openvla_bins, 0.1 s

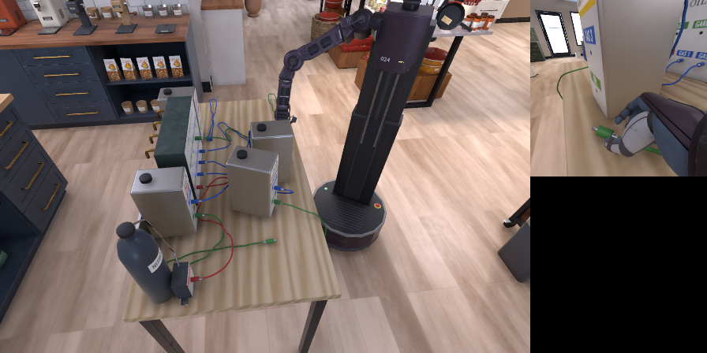R 104 -113 1424, 47 86 22, -68 50 -53, 15, tips 13 20 104, 13 59 105, 5 36 62, -8 34 56, -18 33 50. Base. Camera 1830, 0 -70 -71

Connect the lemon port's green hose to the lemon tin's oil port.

129 132 131 127 129 130 48 128 128 128 128 128 128 128 128 128 128 128 128 128 128 128 128 128 128
